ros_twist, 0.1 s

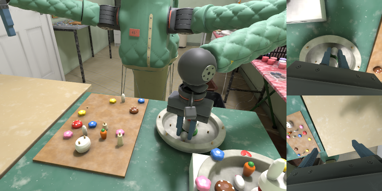R 755 -301 296, 0 0 -100, 0 -100 0, 110. L 771 297 43, 0 0 -100, -24 -97 0, 23. Camera 1185 274 406, -83 -21 -51, -25 97 1

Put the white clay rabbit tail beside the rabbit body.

right_twist: {linear: {x: 0.000, y: 0.001, z: 0.000}, angular: {x: 0.00, y: 0.00, z: 0.00}}
right_gripper: {position: 0.110}
left_twist: {linear: {x: -0.005, y: 0.005, z: -0.015}, angular: {x: 0.00, y: 0.00, z: 0.00}}
left_gripper: {position: 0.017}
